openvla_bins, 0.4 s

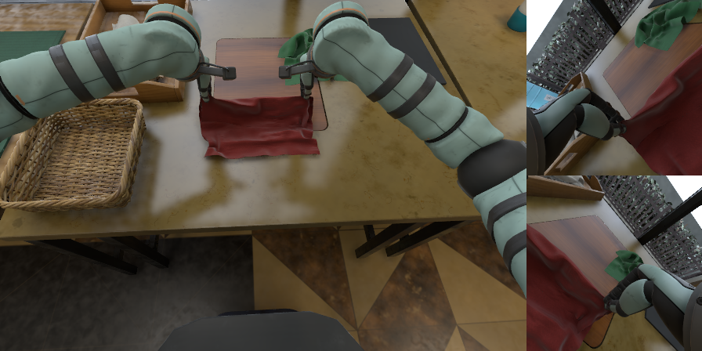R 91 -183 567, -1 52 85, -6 -85 52, 0, tips 9 31 104, 16 34 102, 3 41 105. L -124 -176 560, -2 52 86, 6 85 -52, 0, tips 13 -30 105, 18 -42 105, 4 -40 106. Base. Head -3 46. Camera 482, 1 -48 -88

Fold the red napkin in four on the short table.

126 120 156 121 128 128 0 128 128 128 128 128 128 128 128 128 127 120 156 122 130 129 0 128 128 128 128 128 128 128 128 128 128 128 128 128 128
